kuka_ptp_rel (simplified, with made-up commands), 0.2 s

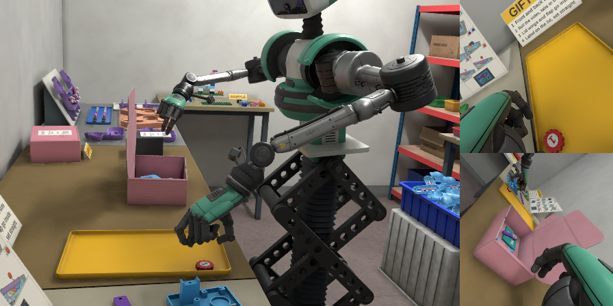R joints 11 78 -19 118 119 -38 -78, 446 -208 140, 39 26 -88, 15 93 34, 50, tips 15 14 124, 24 79 125, 7 80 126, -10 40 66, -21 39 59. L joints 75 102 -96 107 67 -28 30, 405 516 54, -1 -1 -100, -98 -18 1, 30, tips 16 -15 107, 16 -79 107, 6 -43 74, -10 -40 66, -21 -40 59. Torso joints 256. Base. Camera 546 1434 495, -18 -95 -25, -98 17 6

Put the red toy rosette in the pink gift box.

R: PTP_REL {A1 -0.23, A2 0.17, A3 0.16, A4 0.06, A5 0.24, A6 0.11, A7 -0.19}
L: PTP_REL {A1 -1.92, A2 -2.76, A3 -2.61, A4 -2.77, A5 -4.41, A6 4.18, A7 4.22}
L: GRIP(30.8)
